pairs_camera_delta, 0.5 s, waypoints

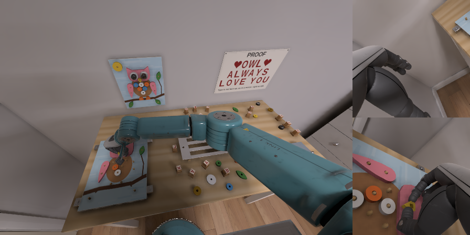R -250 160 524, 0 69 72, -95 -22 21, 4, tips 18 32 107, 19 59 108, 7 44 63. L -492 213 283, 0 69 72, 32 68 -66, 96, tips 15 12 123, 21 -106 124, 4 -106 125. Base. Head -9 46. Camera 519, 0 -70 -72

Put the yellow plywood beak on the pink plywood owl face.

R: position x=+0 y=+5 z=+6 grip=-4 thumb thumb_x=+1 thumb_y=+4 thumb_z=-2 index index_x=+1 index_y=-7 index_z=-4 middle middle_x=+0 middle_y=+1 middle_z=+0 | base forward=+0 left=+0 turn_left=+0.0 | head pan=-0.1 tilt=+0.0
